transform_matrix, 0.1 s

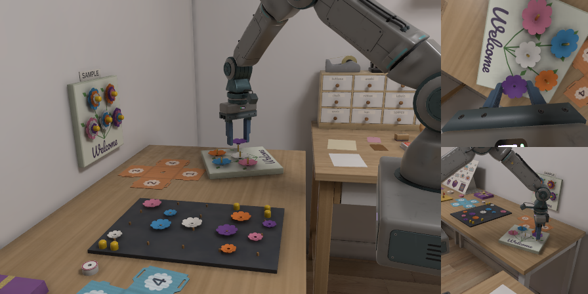R 583 -264 860, 1 -1 -100, 60 80 0, 52. Base. Camera 199 814 1175, 37 -89 -28, -93 -38 -2
matrix: -0.803 0.596 0.010 0.583 0.596 0.803 -0.005 -0.264 -0.011 0.002 -1.000 0.860; gripper: 0.052
base: 0.000 0.000 0.000

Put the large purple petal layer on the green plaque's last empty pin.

matrix: -0.802 0.597 0.009 0.583 0.597 0.802 -0.006 -0.263 -0.011 0.001 -1.000 0.859; gripper: 0.051
